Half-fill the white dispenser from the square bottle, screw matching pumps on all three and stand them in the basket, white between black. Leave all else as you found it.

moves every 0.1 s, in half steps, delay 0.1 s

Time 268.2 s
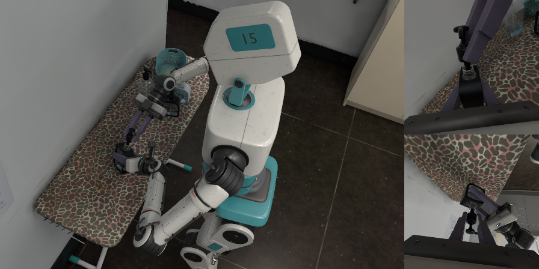C551 R466837503452550428583500444029e560800595 L457861501438552559579537549045e497811388

hold
hold
hold
hold
hold
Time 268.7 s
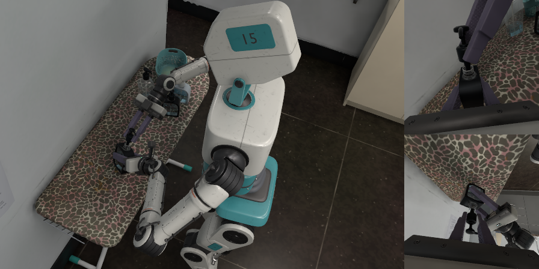C551 R466837503452550428583500444029e560800595 L457861501438552559579537549045e497811388

hold
hold
hold
hold
hold
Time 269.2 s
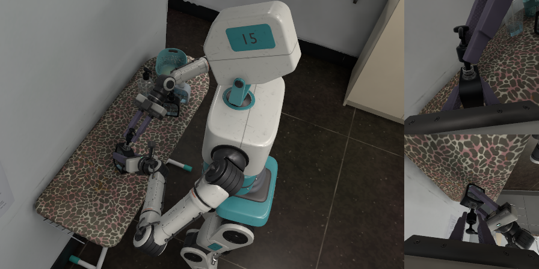C551 R466837503452550428583500444029e560800595 L457861501438552559579537549045e497811388

hold
hold
hold
hold
hold
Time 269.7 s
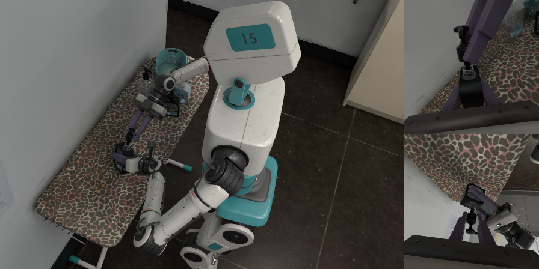C551 R466837503452550428583500444029e560800595 L457861501438552559579537549045e497811388

hold
hold
hold
R499506496
R496512493
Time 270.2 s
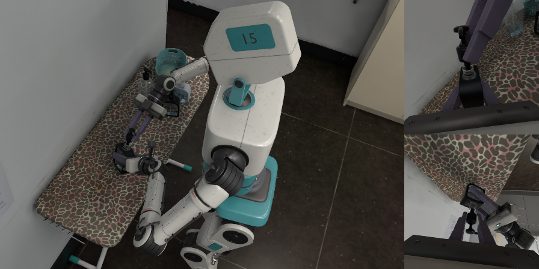C551 R466838503452550428583500444029e560801595 L457861501438552559579537549045e497811388

R496514493
R496512495
R499510496
R499508496
R499508498
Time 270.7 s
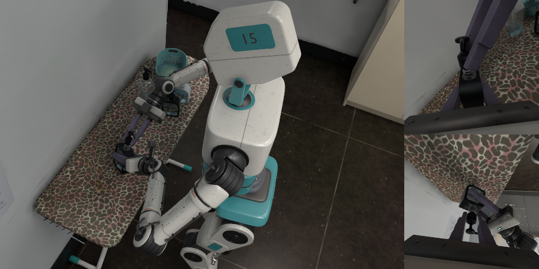C551 R465841502452550428583500444029e559803594 L457861501438552559579537549045e497811388

R499508498
R499506496
R497506497
hold
L500500500498500501500
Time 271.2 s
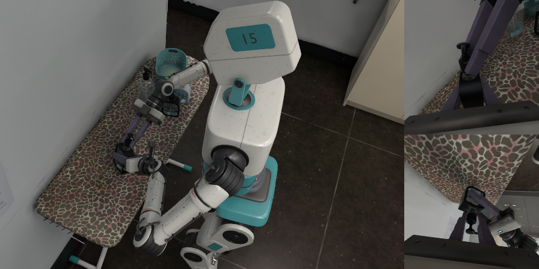C551 R465842501452550428583500444029e559803593 L457861501438552559579537549045e497811388

hold
hold
hold
hold
hold
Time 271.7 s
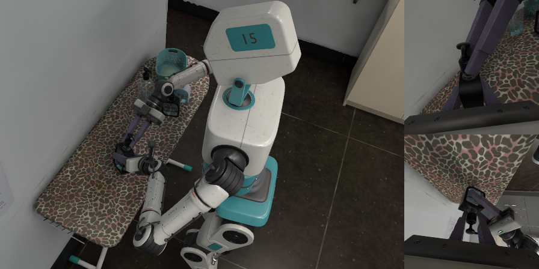C551 R465842501452550428583500444029e559803593 L457861501438552559579537549045e497811388

hold
hold
hold
hold
hold
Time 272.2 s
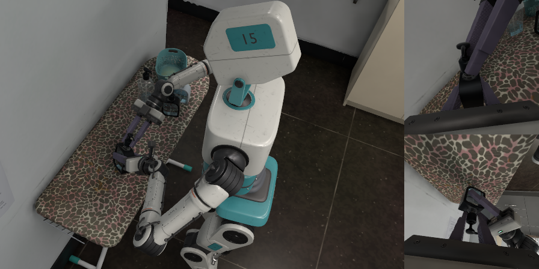C551 R465842501452550428583500444029e559803593 L457861501438552559579537549045e497811388

hold
hold
hold
hold
hold
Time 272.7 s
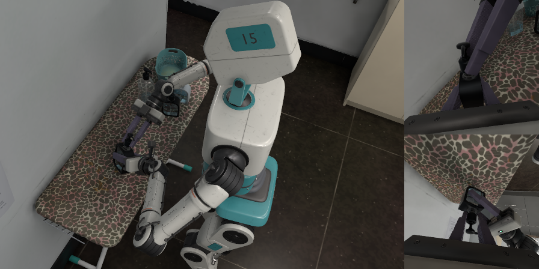C551 R465842501452550428583500444029e559803593 L457861501438552559579537549045e497811388

hold
hold
hold
hold
hold
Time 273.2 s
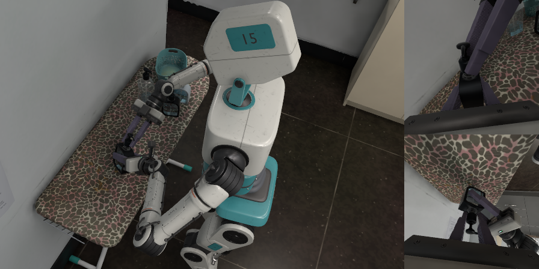C551 R465842501452550428583500444029e559803593 L457861501438552559579537549045e497811388

hold
hold
hold
hold
hold
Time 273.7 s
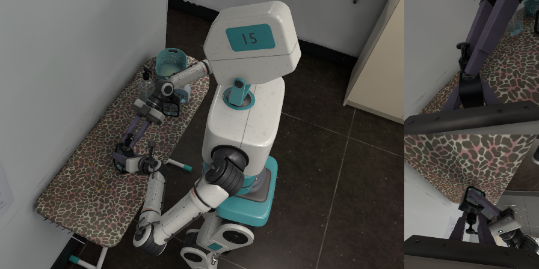C551 R465842501452550428583500444029e559803593 L457861501438552559579537549045e497811388

hold
hold
hold
R499504498
R499508496
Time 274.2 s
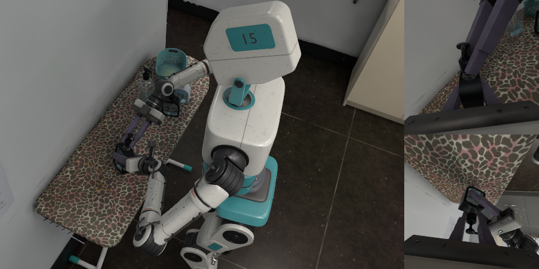C551 R465842501452550428583500444029e559803593 L457861501438552559579537549045e497811388

R498512494
R499510496500500500540
R499506498500500500540
R499502498500500500540
R500500500500500500540
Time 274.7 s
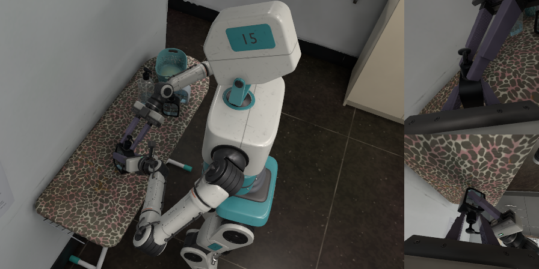C551 R464845500452550428583500444050e558805592 L457861502438552559579537549045e497811388

R500500500500500500522
hold
hold
hold
R500500500503498501500
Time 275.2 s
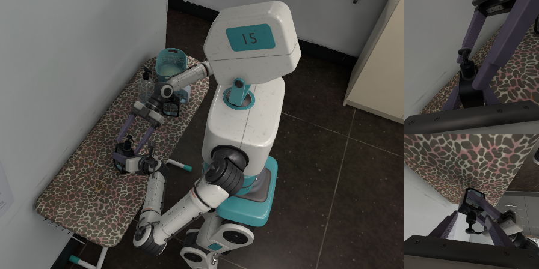C551 R464845500452550428583500444083e558805592 L457861502438552559579537549045e497811388

R500500500515490507500
R500500500528482514500
R500502500538474519500
R501502502544468523500
R501500502546462524500
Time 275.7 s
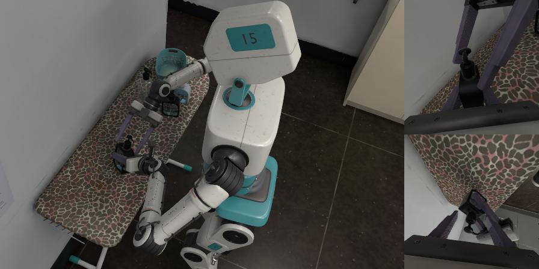C551 R464845500457562435590526465083e552801592 L457861501438552559579537549045e497811388

R501500502548458524500
R501500502549452525500
R501500502546448524500e449466492
R501500502543448521500
R503498501543448519500
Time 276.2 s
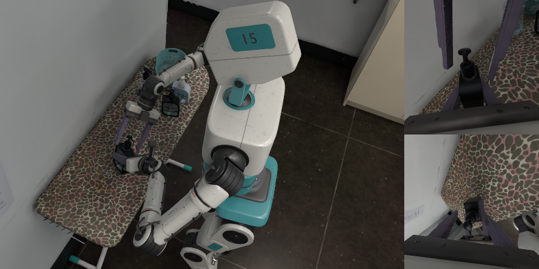C551 R464845501465578448585549518083e541795590 L457861501438552559579537549045e497811388

R503498501541450514500
R501498502537452510500
R501498502530458507500
R501500502525466504460
R501500502513480502460
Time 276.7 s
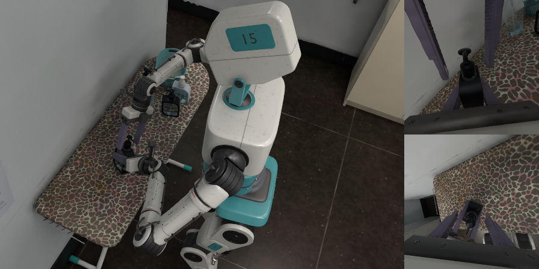C551 R465845501477591466557542570083e527786584 L457861502438552559579537549045e497811388

R500500500504494501460
R500498500500500500500
hold
R500500500500500500460
R500500500500500500460
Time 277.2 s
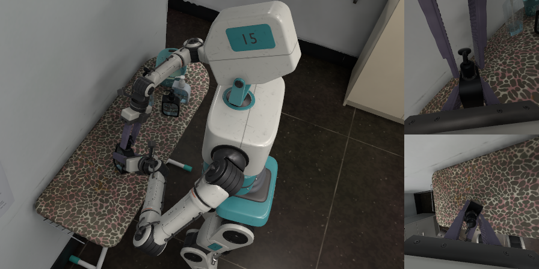C551 R465844501477591466555540573029e526786583 L457861502438552559579537549045e497811388

R500500500500500500490
R500500500497508497490
R500500500490542484490
R502500499482576472500
R502502499478592467500
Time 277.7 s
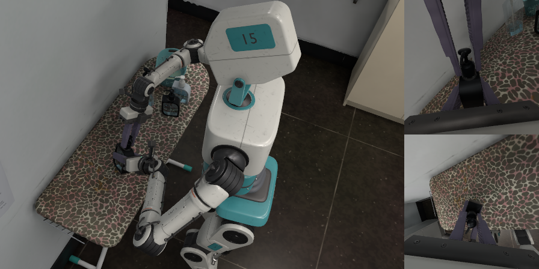C551 R465844501478592467573539556029e526787583 L457861502438552559579537549045e497811388

R500502500478596465500
R500502500478596465500
R500500500478596465500e504516494
R500500500478596465500
R498500501478596465500
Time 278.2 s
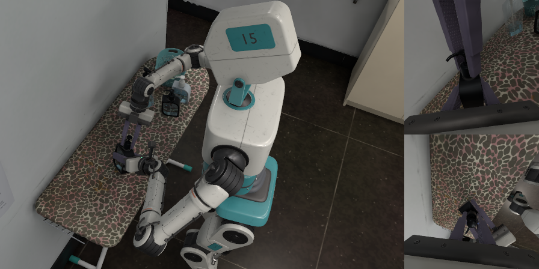C551 R465845501478592466591507459029e528793581 L457861502438552559579538549045e497811388

R500502500478596465500
R500502500478596467500
R498502501478596467500
R498502501479598465500
R498500501479598465500
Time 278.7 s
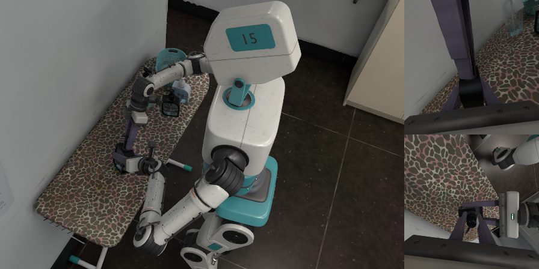C551 R465845501478591466529472408029e529799578 L457861502438552559579537549045e497811388

R498500501480596467500e506520487
R499502503480596467500
R501502502479596465500
R501502502479596465500
R498502501479596465500 L501498497
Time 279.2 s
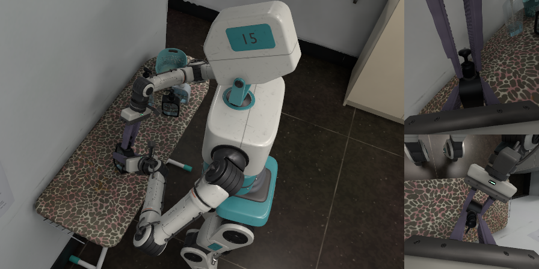C551 R465845501478591466437460434029e531806574 L457861502439552559579537549045e497811388

R498502501479596465500
R499502503479596465500e507522477
R501502502479596465500
R501502502480590467540
R501502502488556479540
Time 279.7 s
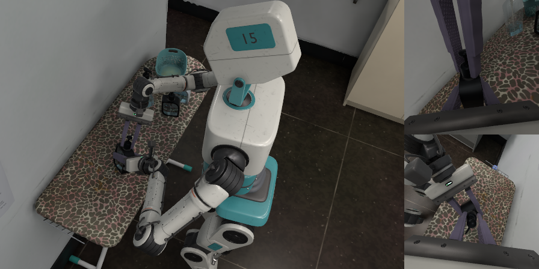C551 R465845501478591465405488528029e535815565 L457861502439552559579537549045e497811388

R501502502497520492540
R501502502502502499540
R499498498502498499540
R499498498502498499520
hold
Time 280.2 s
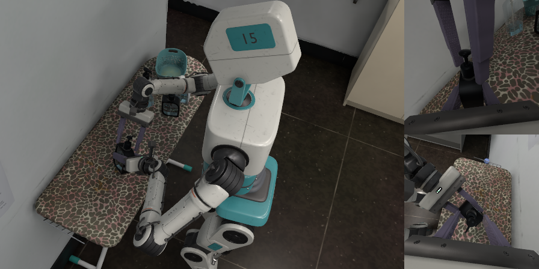C551 R464845501478592466407491536069e535815564 L457861501438552559579538549045e497811388

hold
hold
hold
R499500498510460516500
R500500500519418531500
